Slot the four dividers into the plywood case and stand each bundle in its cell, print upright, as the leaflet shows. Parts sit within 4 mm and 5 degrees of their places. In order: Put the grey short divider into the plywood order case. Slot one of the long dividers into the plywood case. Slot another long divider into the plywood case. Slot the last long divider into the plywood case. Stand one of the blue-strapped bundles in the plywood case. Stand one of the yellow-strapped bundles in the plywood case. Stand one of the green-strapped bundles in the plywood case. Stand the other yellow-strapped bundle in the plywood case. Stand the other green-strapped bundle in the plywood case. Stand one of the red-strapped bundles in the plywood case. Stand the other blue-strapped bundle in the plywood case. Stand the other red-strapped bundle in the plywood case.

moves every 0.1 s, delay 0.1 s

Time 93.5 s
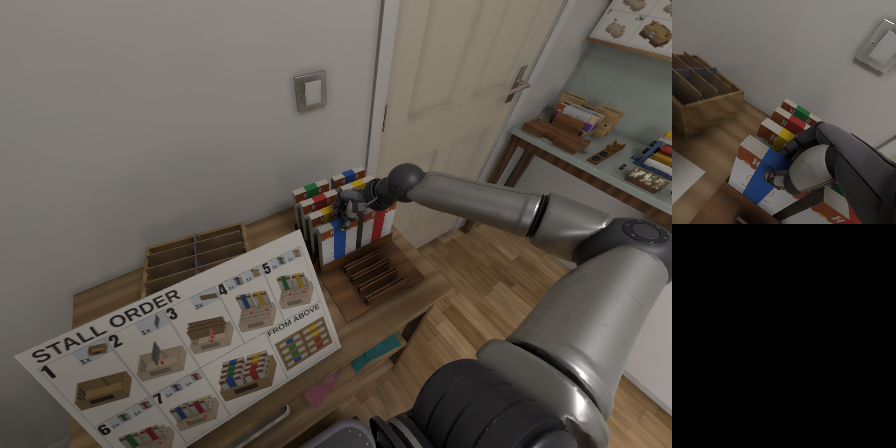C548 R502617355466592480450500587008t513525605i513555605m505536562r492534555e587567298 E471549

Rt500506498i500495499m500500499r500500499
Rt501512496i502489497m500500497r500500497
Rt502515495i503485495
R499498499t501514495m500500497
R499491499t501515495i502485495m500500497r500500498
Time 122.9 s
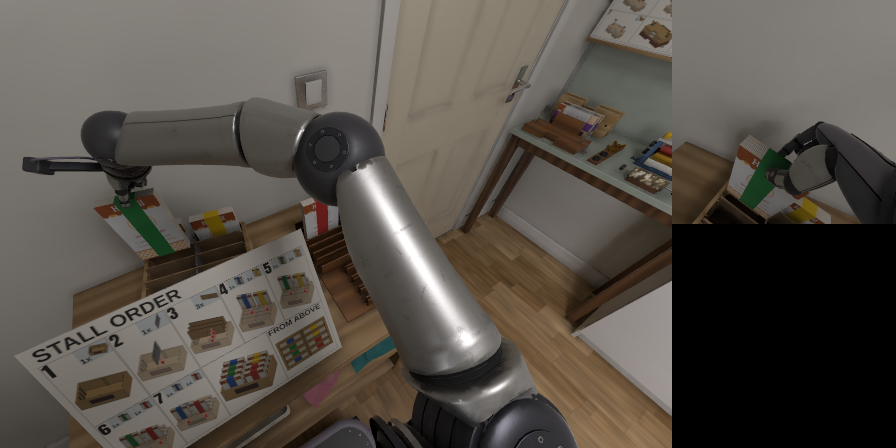C548 R403586342463592485463500593007t513526604i513553605m506537553r492536547e501539306 E471549

R502521499
R503521499
R502521499
R501518499
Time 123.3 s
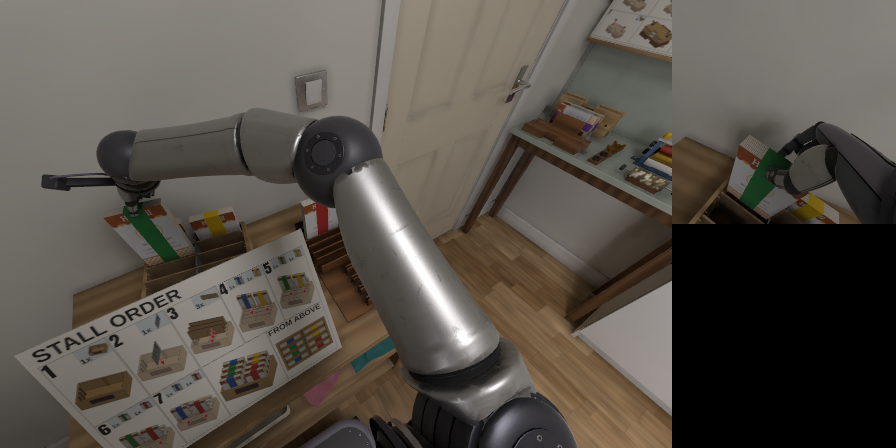C548 R404593342463592485463500593007t513526604i513553605m506537553r492536547e501541307 E471549

R500512499
hold
hold
hold
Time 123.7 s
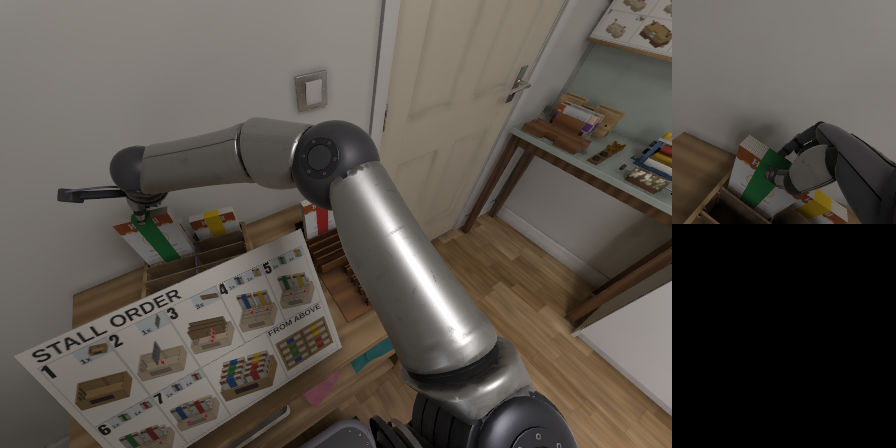C548 R404598342463592485463501593007t513526604i513553605m506537553r492536547e501542307 E471549

R499506498500500501500e500504503
R498515497e498507503
R497528497500500502500e495512504
R497536498
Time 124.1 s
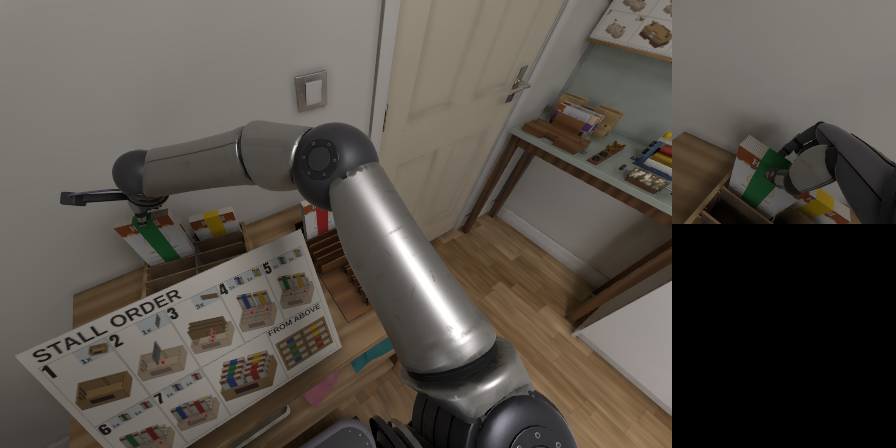C548 R404600342463592485463500593007t513526604i513553605m506537553r492536547e500543308 E471549

R498536498
R499532498
R500525498
R500519498
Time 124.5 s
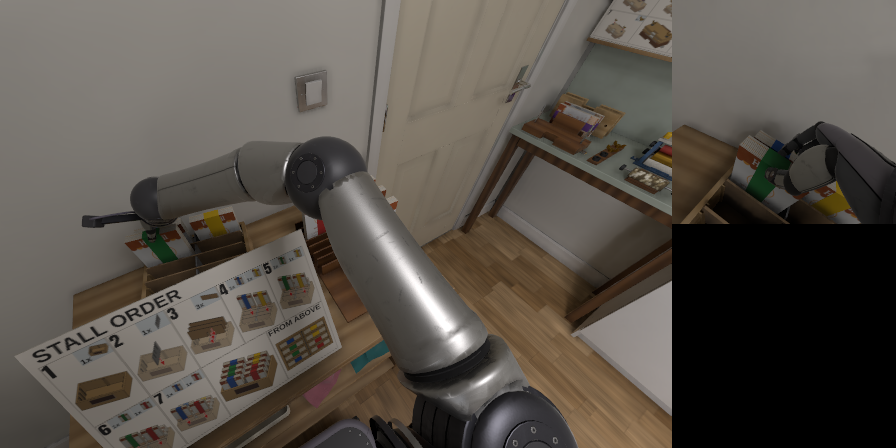C548 R403612341461591485463500593007t513526604i513553605m506537553r492536547e498547308 E471549

R501511499
hold
R501501499
hold
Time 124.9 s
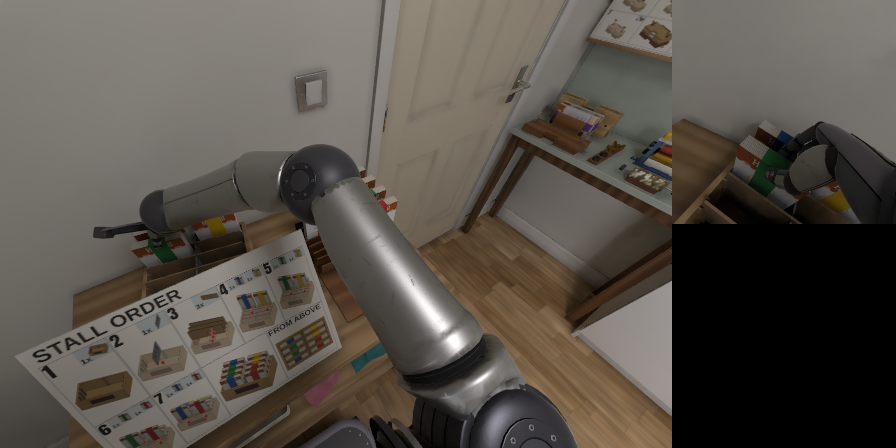C548 R403617341461591485463500593007t513526604i513553605m506537553r492536547e496549308 E471549

hold
Rt501511497i501491498
Rt500504499i500497499
Rt500499500i500501500
Rt500497500i500502500
hold
Ri500501500
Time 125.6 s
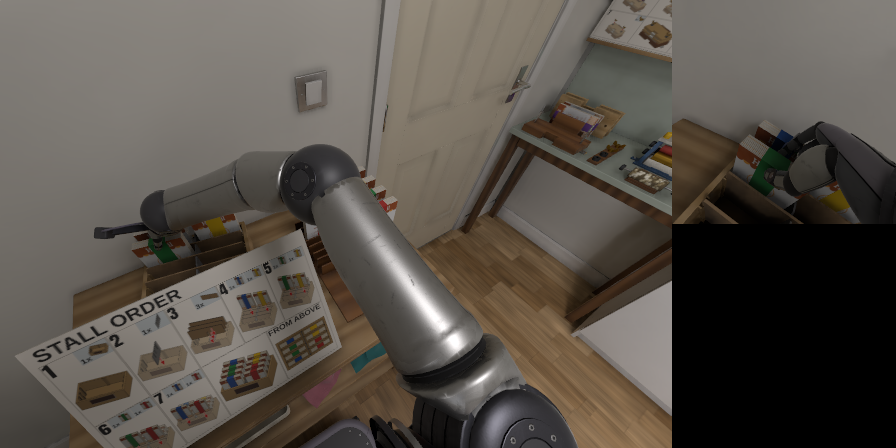C548 R403617341461591485463500593010t513524604i513556605m506537553r492536547e496549308 E471549

R500498498t500499500
R500490498t500498500
R501482499
R505478501t500498500m500499504r500499503
R511479504500499500500t500496500i500503500m500499506r500499504
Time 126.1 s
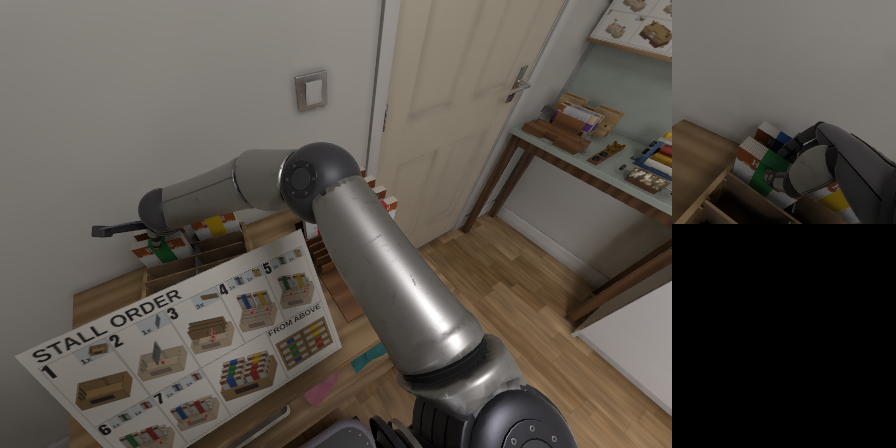C548 R403615341461591485463500593012t513522604i513557605m506537553r492536547e497548308 E471549

R525482510m500500507r500499504e526488509
R539483517500498500500i500503500m499500505r500499505e539486513
R552484523500497499500m499500503r500499504e550487516
R560484526m500500502r500499504e557488515
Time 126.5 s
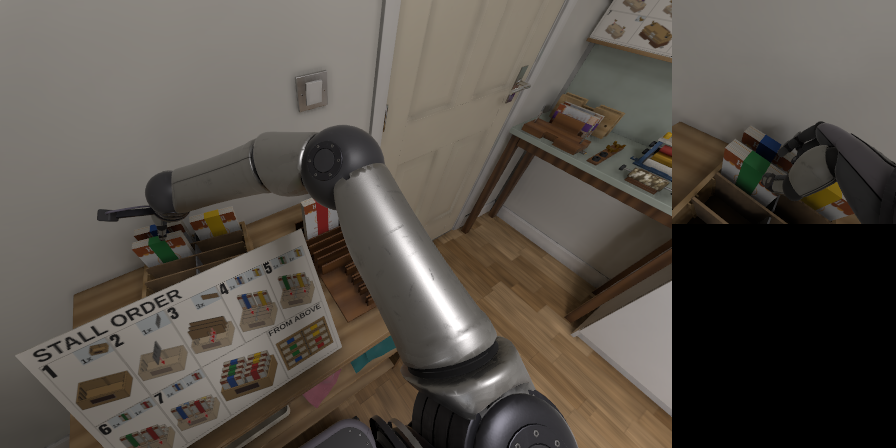C548 R410609344462591484463500593017t513519604i513560605m506536560r492534552e505544311 E471549

R564486527500497499500r500500502e561492513
R565487527500497500500e562497510
R565488527500497500500e562502507
R566489527500497499500e561507505
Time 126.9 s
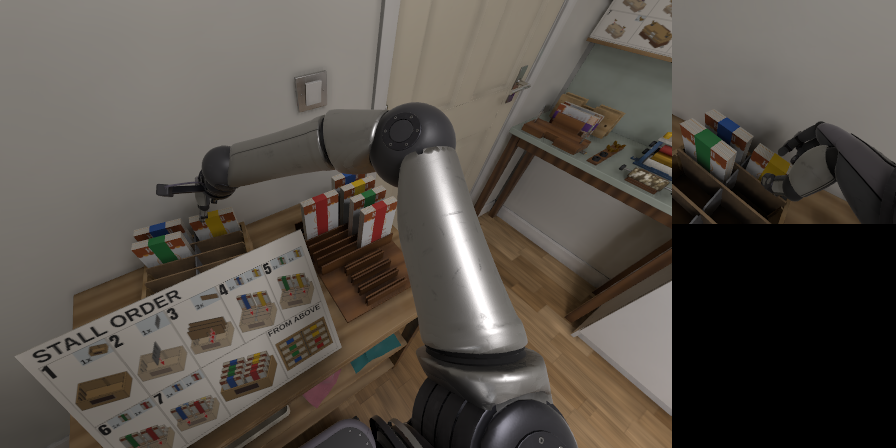C548 R430604354463591483459500591017t513518604i513561605m506536562r492534555e524541315 E471549

R566490527500497499500e560511502
R566491527e557515500
R565493527500498500500e555519497
R565494527501498500500e550521495
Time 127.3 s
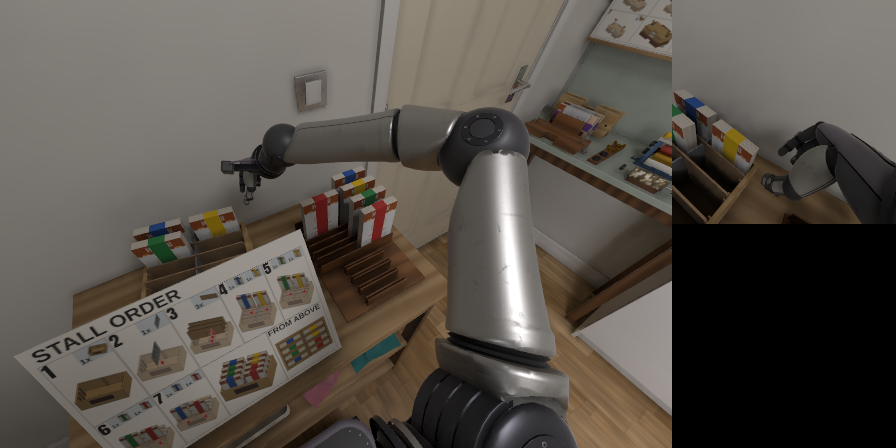C548 R452601363464591482456500590017t513518604i513561605m506536562r492534555e544544316 E471549

R565496527501497499500e546522493
R566497528
R566499528500497499500
R566503527
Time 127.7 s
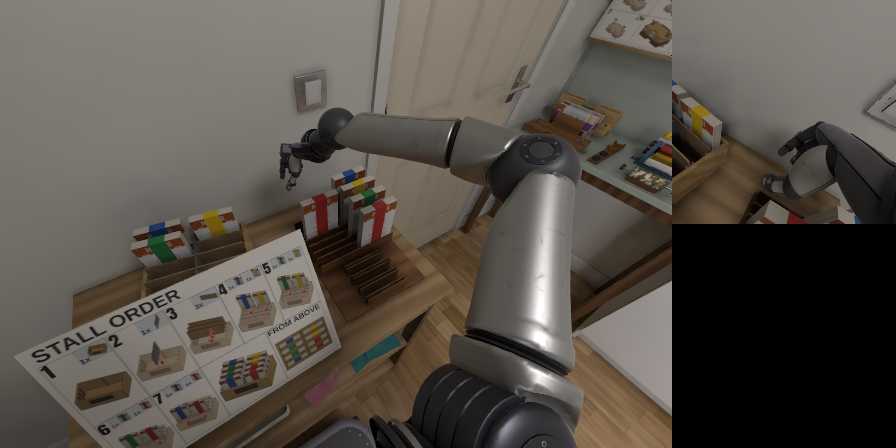C548 R474599373464592482454499589017t513518604i513561605m506536562r492534555e560551314 E471549

R566506526500497499500
R565509525500497499500
R562514524
R557518522
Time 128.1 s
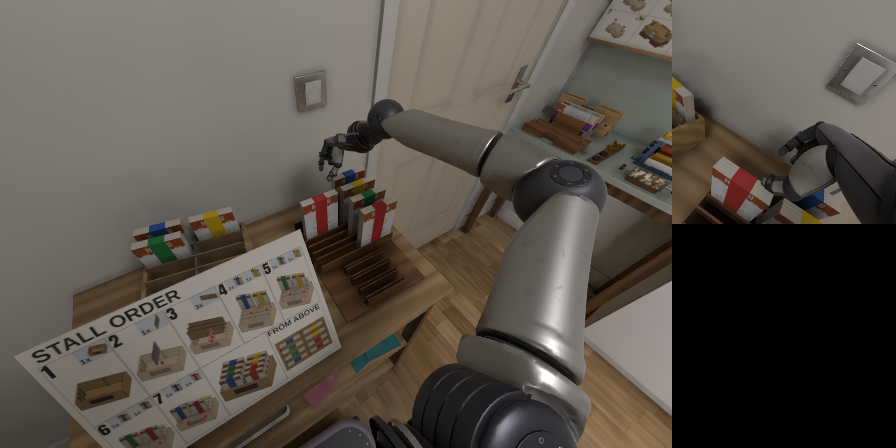C548 R497601383465592481452500588017t513518604i513561605m506536562r492534555e569557312 E471549

R545519517501499500500
R532516511
R517509506
R507504502
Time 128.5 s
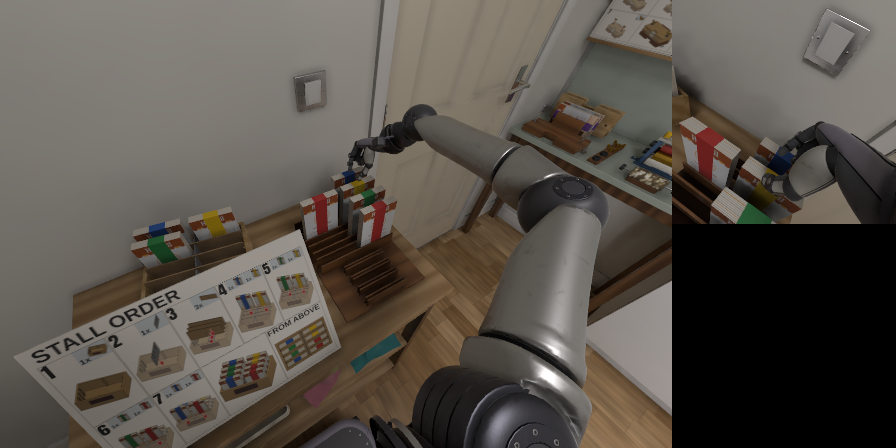C548 R513607389465592480450500587017t513518604i513561605m506536562r492534555e572562311 E471549

hold
hold
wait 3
R498500498
hold
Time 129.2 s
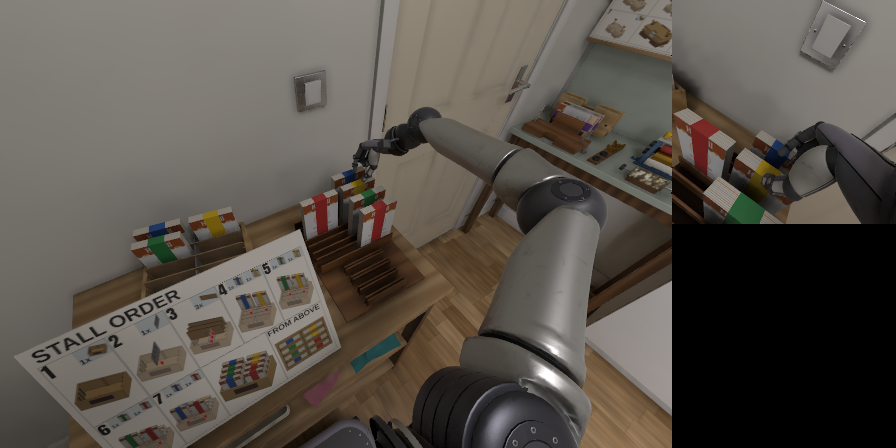C548 R515609390466592481450500587017t513518604i513561605m506536562r492534555e572563311 E471549

hold
hold
R500504500
R500510500499500500500
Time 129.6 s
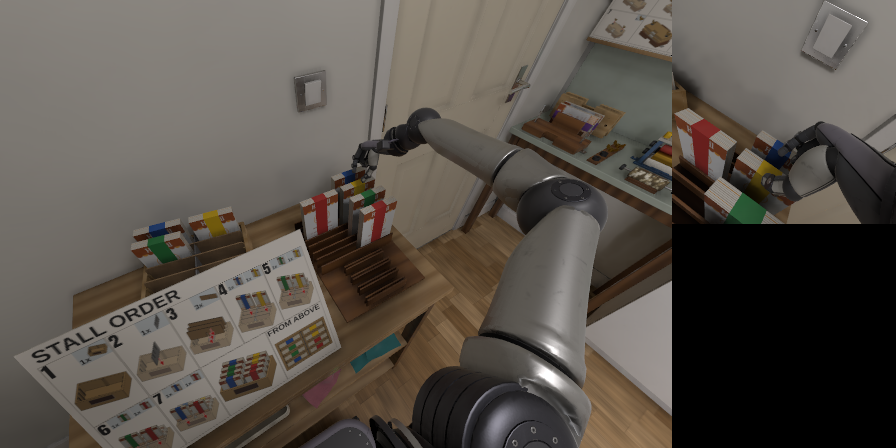C548 R515609390466592481450500587017t513518604i513561605m506536562r492534555e572563311 E471549

R500515500
R499517500t500503500i500497500e498509503
R499516500t500504500i500496500
R499514499
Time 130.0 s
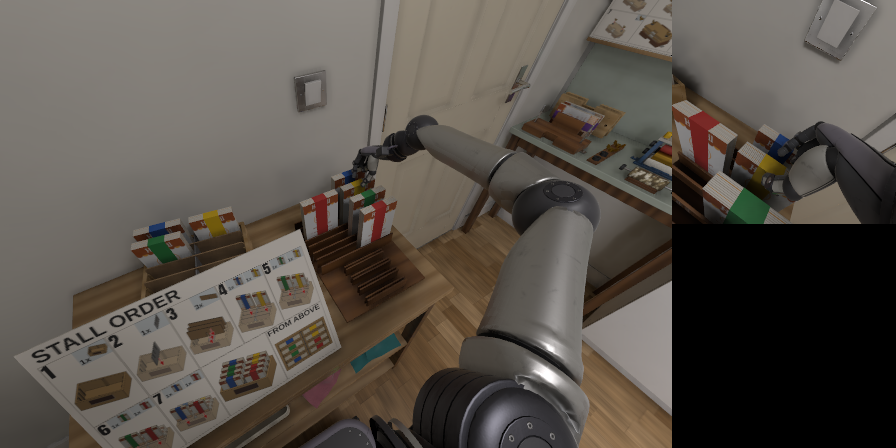C548 R515614390466592480450500587015t513520604i513559605m506536562r492534555e572564311 E471549

R500509499t500504500i500496500
Ri500496500
Rt500503500i500496500
Rt499503500i500496500
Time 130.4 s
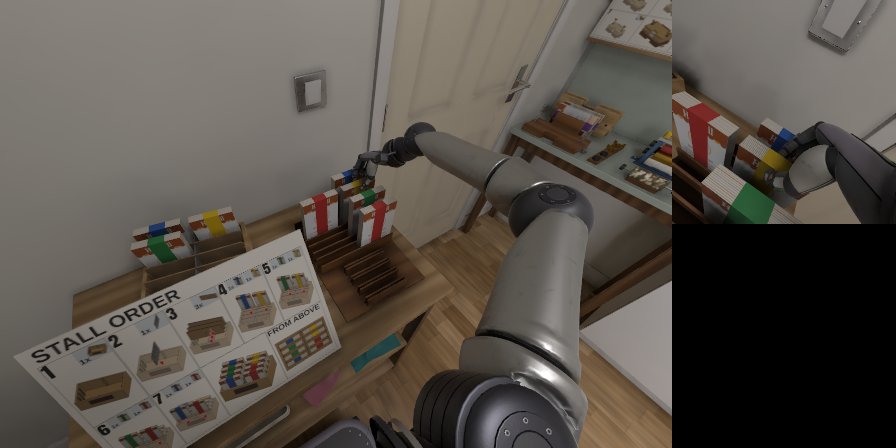C548 R515617390466592480450500587009t513524604i513555605m506536562r492534555e571566312 E471549

Rt500501500i501498500
Rt500507498i501493498m500500499r500500499
R499495499t501513496i502487495m500500497r500500497
R499487499t501514496i502486495
R499473499t501515495i502486495m500500497
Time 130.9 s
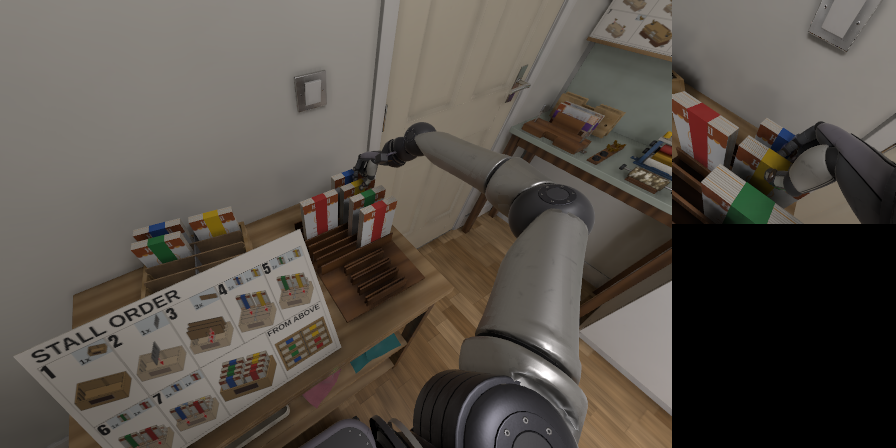C548 R515617390466592480450500587007t513525604i513553605m506536561r492534554e571566312 E471549

R499459498m500500497r500500498
R499446498t502515495r500500498
R499437498m500500497r500500498
R499432499
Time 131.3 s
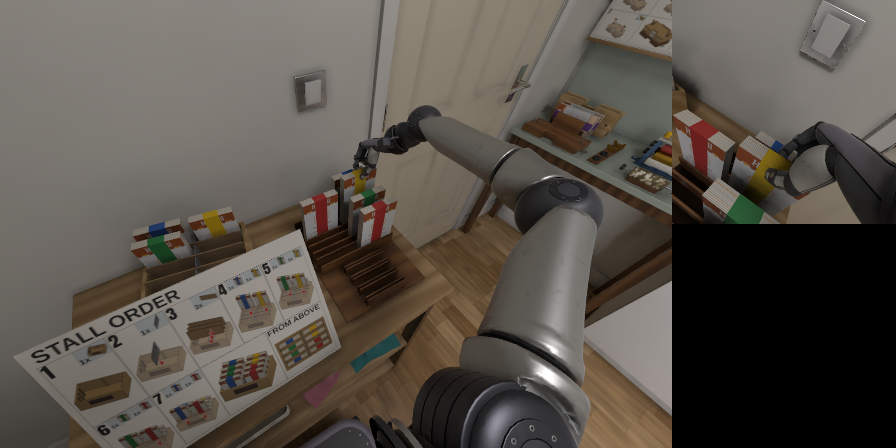C548 R515606390465592480450500587006t513526604i513553605m506537557r492534551e572562311 E471549

R499431499m500500498r500500498
R499434499
R498440498m500501498r500501498e487482502
R492447494500501500500
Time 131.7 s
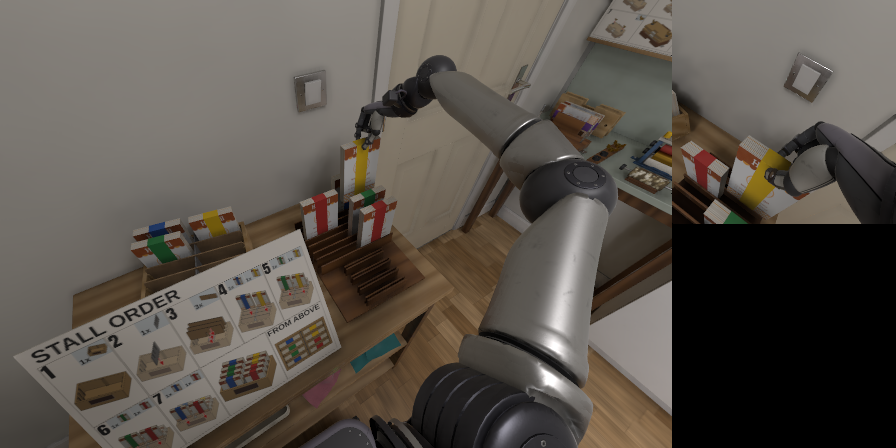C548 R515584390465592480450500587006t513526604i513553605m506537555r492534549e569554311 E471549

R483453489500502500500
R470459481500503500500r500501499
R457466474500504500500
R447475469500504500500
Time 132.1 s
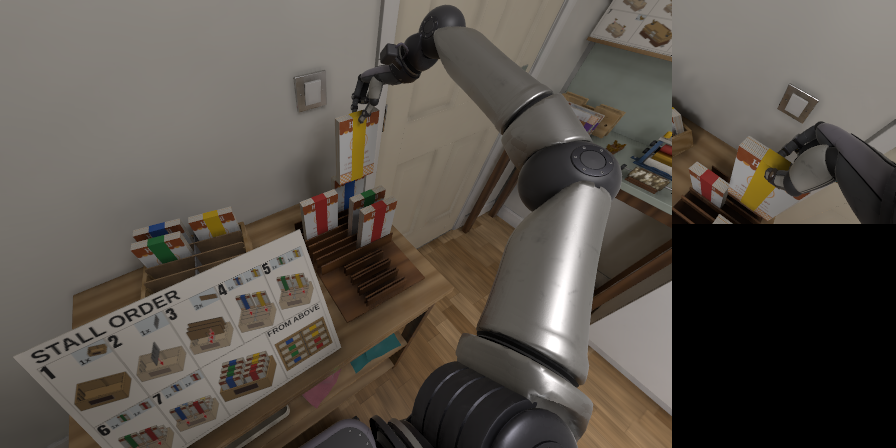C548 R510567388465592480452500588007t513526604i513553605m506538553r492535548e566549310 E471549

R442484467501504500500
R439492467501504500500e491487498
R438499467500503500500
R438505468500503500500
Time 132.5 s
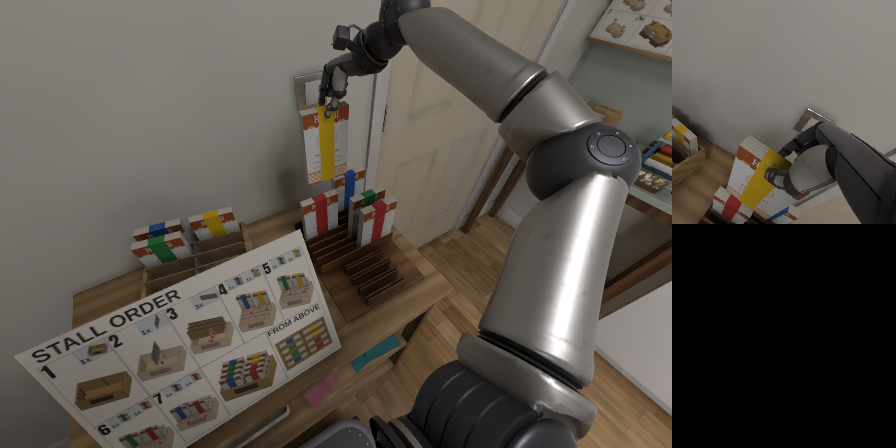C548 R492561378465592483456500590007t513526604i513553605m506538553r492536547e564543309 E471549

R438509469500503500500
R438513471500503500500
R438517472500503500500e470487504
R439521473
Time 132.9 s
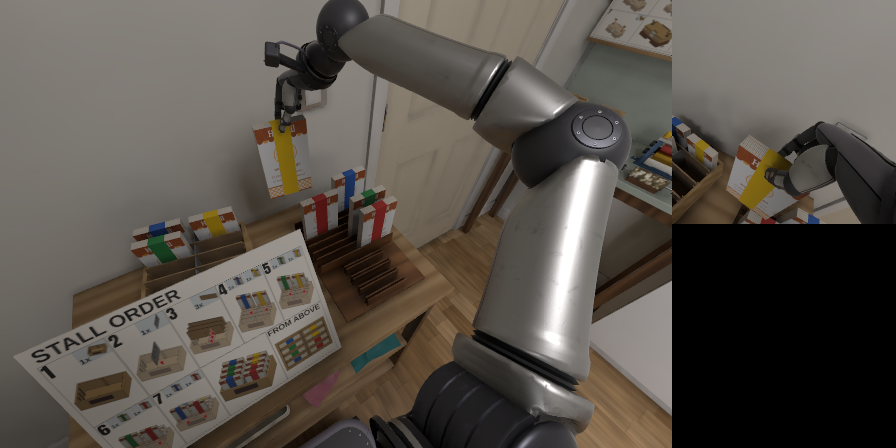C548 R472563368464592484459500591007t513526604i513553605m506538553r492536547e557537309 E471549

R440524475500502501500
R441527476500502501500
R441529478e455494503
R444530479500502500500e454498503
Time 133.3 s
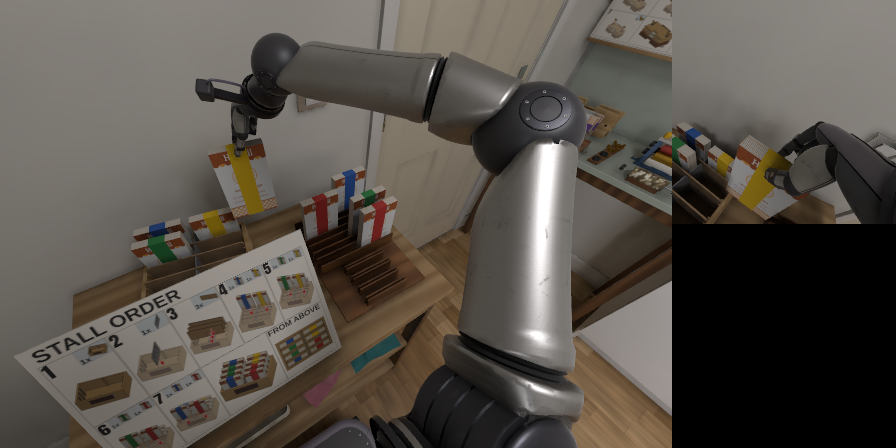C548 R452571359464592485462500592007t513526604i513553605m506538553r492536547e544534311 E471549

R449530482
R458526485
R469520489
R480513493
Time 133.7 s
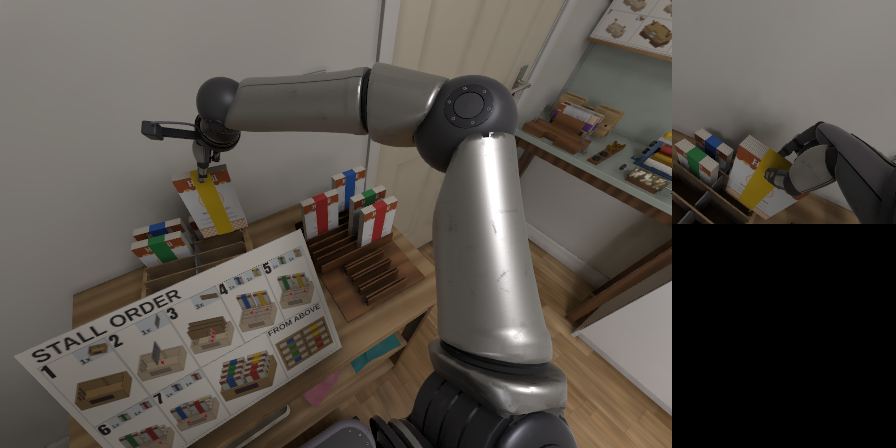C548 R434581353464592485463501593007t513526604i513553605m506538553r492536547e530533311 E471549

hold
hold
hold
hold
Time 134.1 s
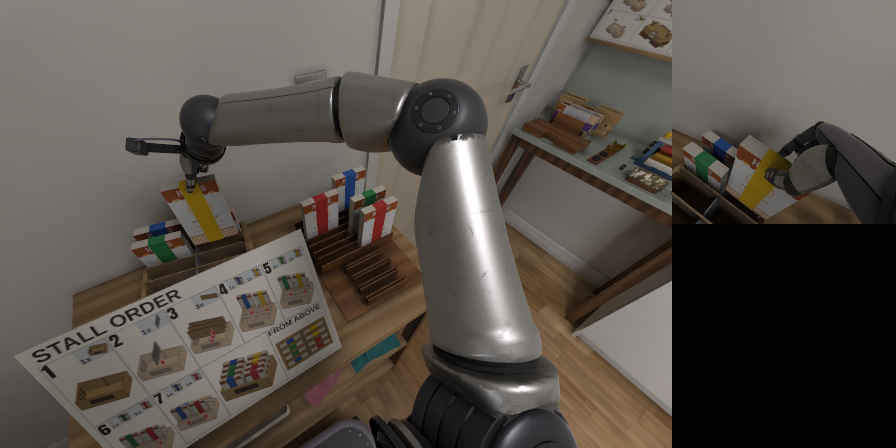C548 R429585352463592485463500593007t513526604i513553605m506538553r492536547e525534311 E471549

hold
R499504499
R499510499500499501500
R499517499
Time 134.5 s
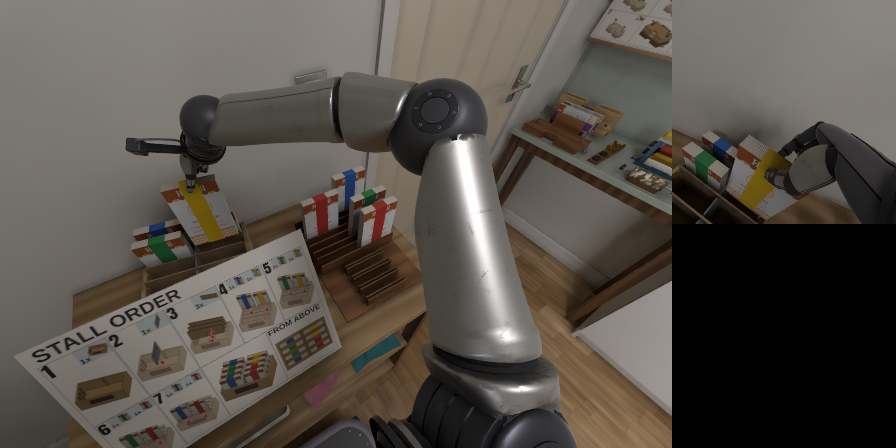C548 R429585352463592485463500593007t513526604i513553605m506538553r492536547e525534311 E471549

R498519499
R498521498
R497522497e495507504
R498521497
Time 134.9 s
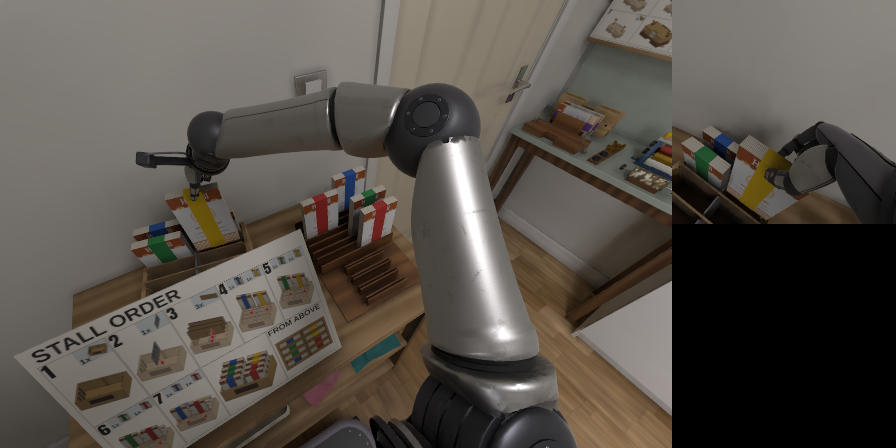C548 R429591352463591485463500593007t513526604i513553605m506538553r492536547e524535312 E471549

R499517498
R500510499
R500505499
hold
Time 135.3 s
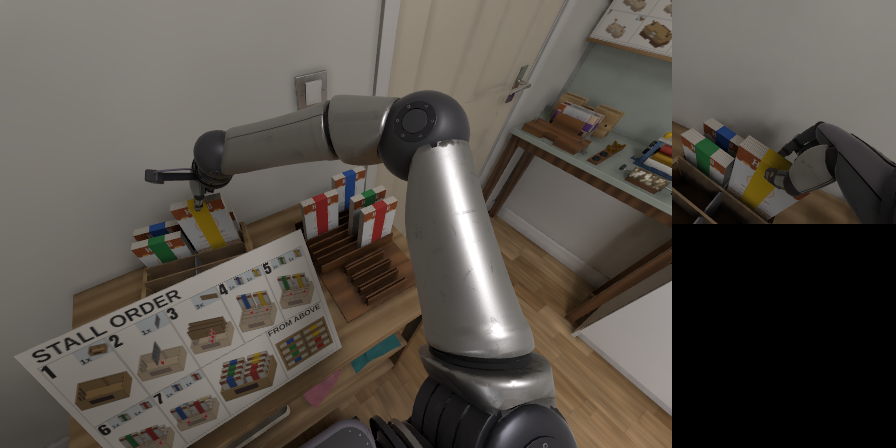C548 R428598352463591485463500593007t513526604i513553605m506538553r492536547e523537313 E471549

hold
hold
R502507499
R503516499501501499500
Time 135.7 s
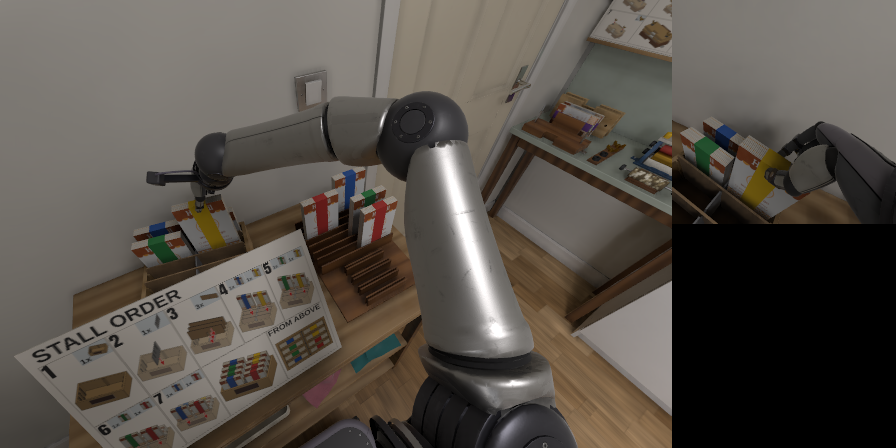C548 R428599352463591485463500593007t513526604i513553605m506538553r492536547e522537313 E471549

R504528499
R503535499
R502536499e493512505
R501532499
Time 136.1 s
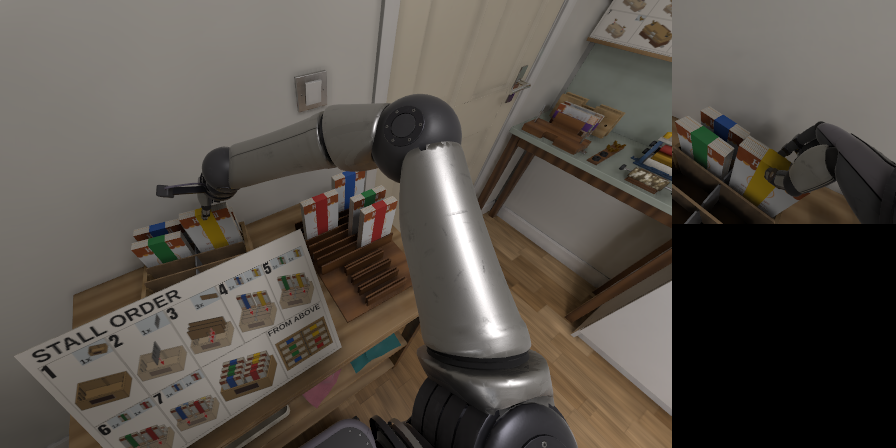C548 R429606352463592486463500593007t513526604i513553605m506538553r492536547e521538313 E471549

R501525499
R500518498
R500511498
hold
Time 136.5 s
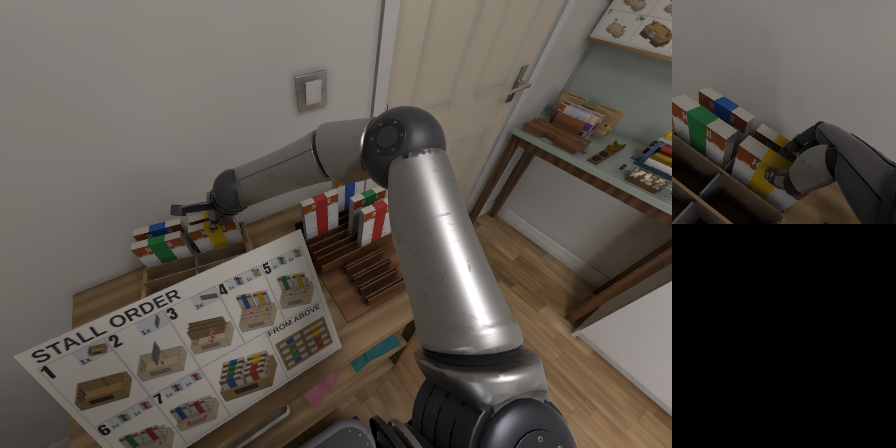C548 R430616352463592486463500593007t513526604i513553605m506538553r492536547e518542315 E471549

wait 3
Rt501511497i501490497
Rt500504499i500496499
Rt500499500i500501500
Rt500498500i500502500
Rt500497500i500502500
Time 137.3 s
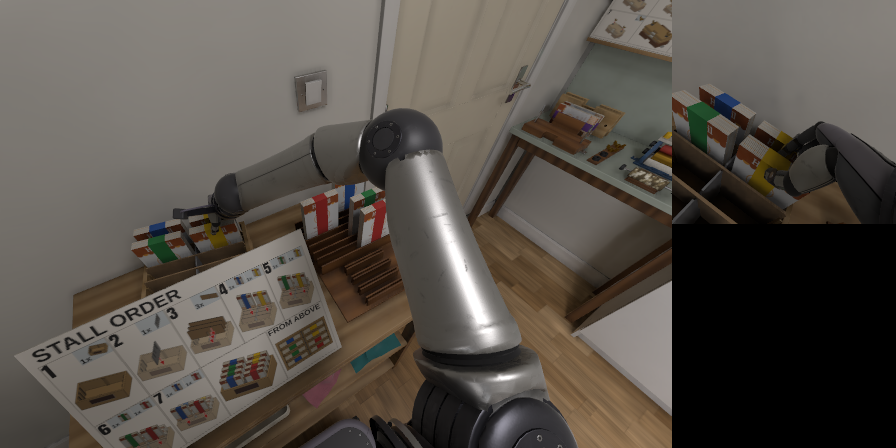C548 R430617352463592486463500593008t513525604i513554605m506538553r492536547e518543315 E471549

Rt500498500
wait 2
R500498498m500500501r500500501
R500490498t500499500i500501500m500499505r500499504
R501480499t500496500i500504500r500499504
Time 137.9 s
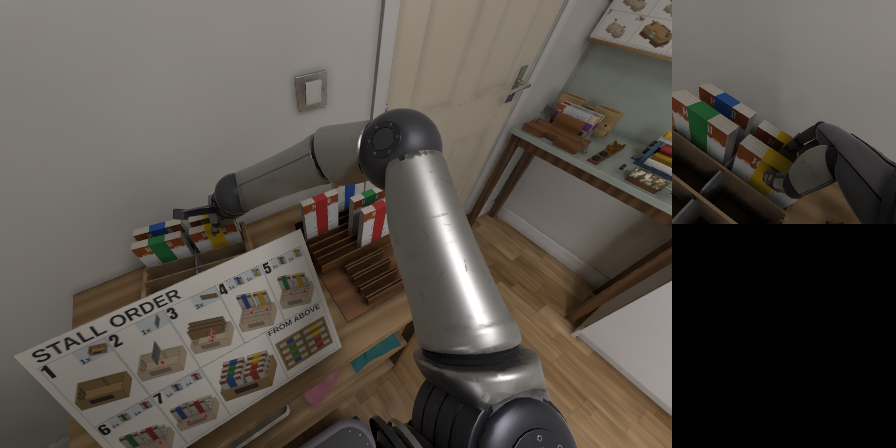C548 R430617352463592486463500593012t513522604i513556605m506537554r492536548e518543315 E471549

R506466501500499500500m500500505r500499505
R514456504500497500500i500503500m500500502r500499504
R528453508500496500500m499500504e541490500
R542457512500494500500r500500502
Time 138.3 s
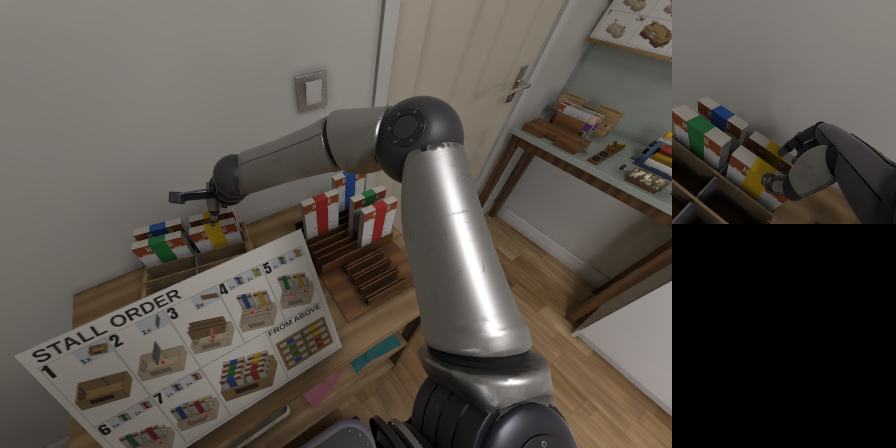C548 R433607353464592485462500592017t513519604i513560605m506537559r492534554e522539314 E471549

R554467516500494500500
R561476518500495500500m500500501
R564485518500496500500e562515498
R565492518500496500500
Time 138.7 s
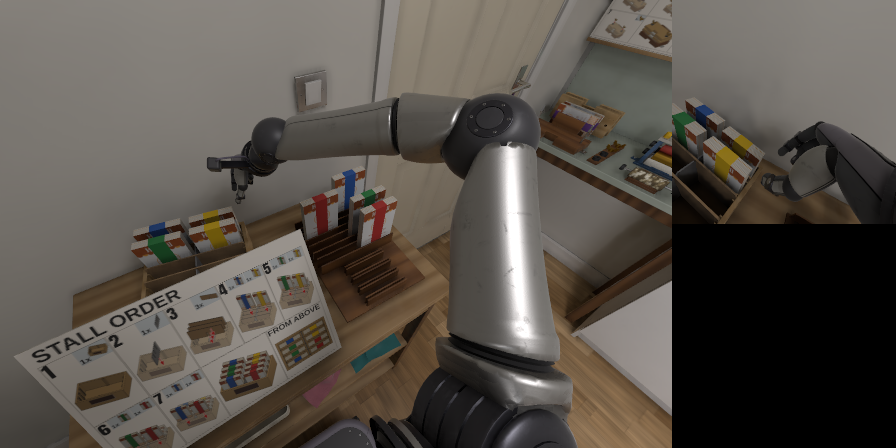C548 R450596359464592483457500590017t513518604i513561605m505536562r492534555e540538314 E471549

R566498519500496500500
R566503519
R566507519500497499500
R565510518500497499500
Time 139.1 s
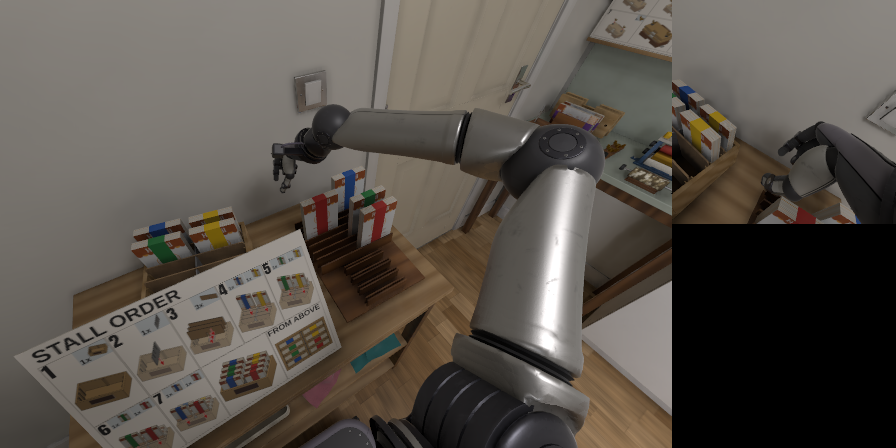C548 R472595365464592482453499588017t513518604i513561605m505536562r492534555e560545312 E471549

R565513518
R565514518500498500500e535531486
R564517517
R563518517500499500500
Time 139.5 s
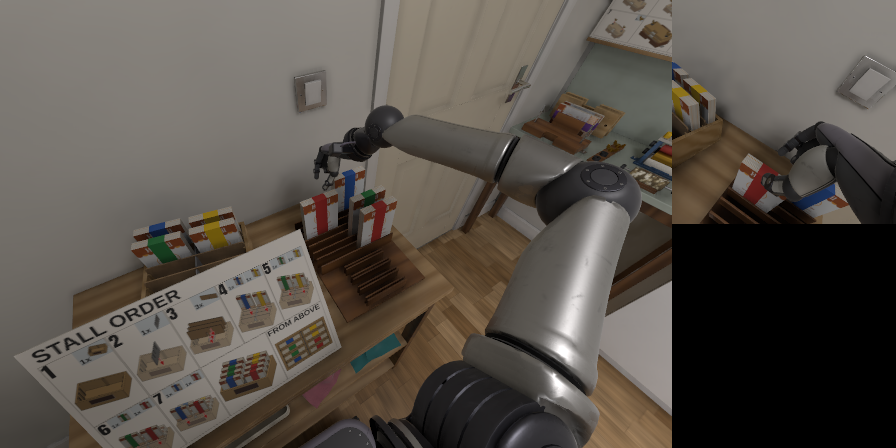C548 R494599372465592481451500587017t513518604i513561605m505536562r492534555e573554308 E471549

R560520516
R556519515
R545516512
R533511508
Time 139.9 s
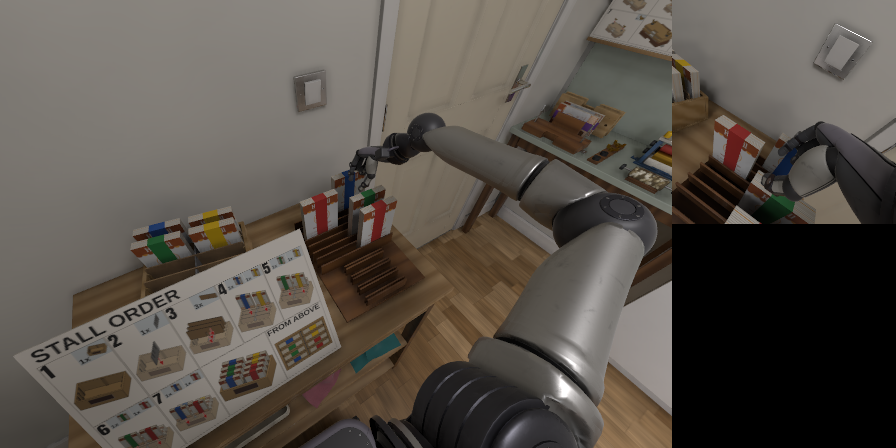C548 R515606378465592480450500587017t513518604i513561605m505536562r492534555e581562304 E471549

R518506504
hold
hold
hold
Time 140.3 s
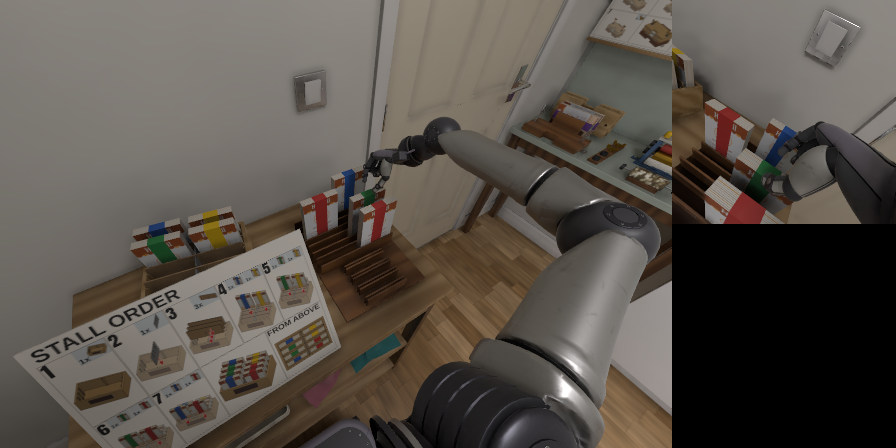C548 R521608380465592480450500587017t513518604i513561605m505536562r492534555e583565302 E471549

R499505500
R498510500
R498516500500499499500
R498517500t500503500i500497500
R499517500t500504500i500496500
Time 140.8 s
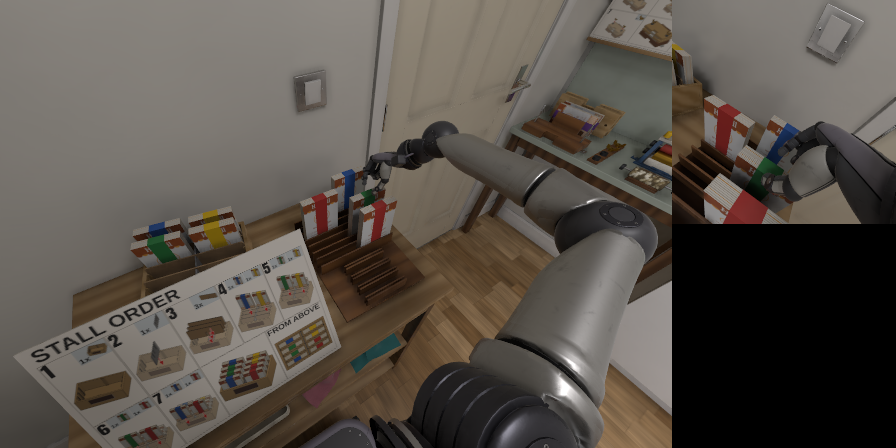C548 R521611380466592480450500587017t513518604i513561605m505536562r492534555e582565303 E471549

R499515499500500500500i500496500
R500509499t500503500i500496500
Rt500503500i500496500
Ri500496500
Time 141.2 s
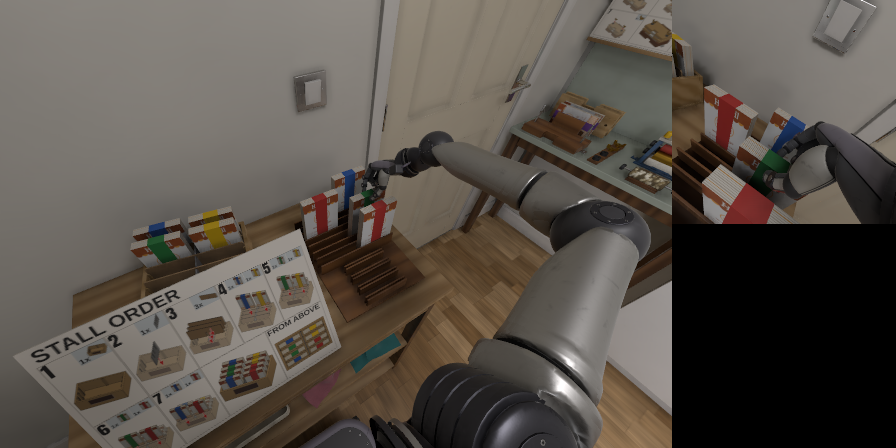C548 R521617380466592480449500586011t513522604i513557605m505536562r492534555e582566304 E471549

R499499499t499503500i500495500
Rt499499500i500499500
Rt500505499i501494498m500500499r500500499
R499495499t501512497i502489496m500500497r500500497
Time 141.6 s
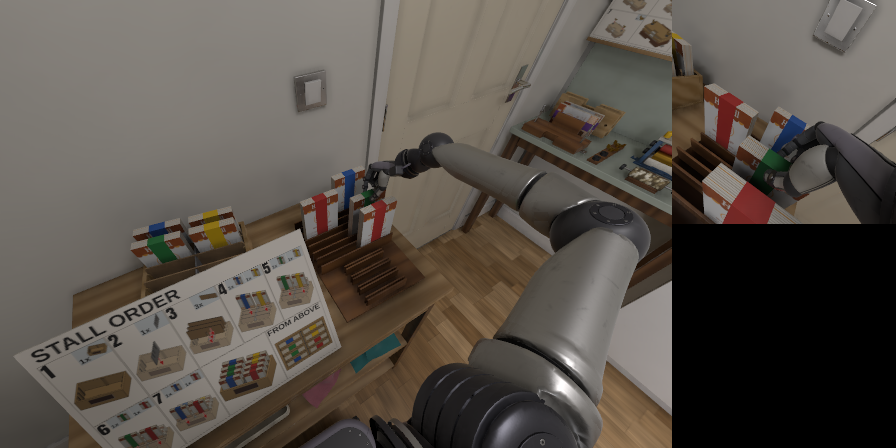C548 R521617380466592480450500586009t513523604i513554606m505536562r492534555e582566304 E471549

R499487499t501515495i502486495
R499475499m500500497
R499464499t502515495i502486495m500500497r500500498
R498460498r500500498
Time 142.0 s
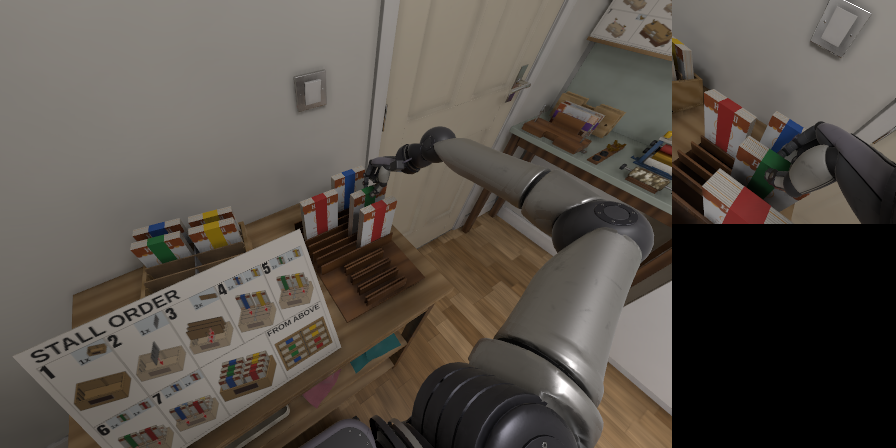C548 R521612380466592480450500586007t513525604i513552605m505537559r492534552e582565303 E471549

R496465497m500500497r500500498
R489473494r500500498
R478479488500501500500
R465482481500502500500m500500498r500500498
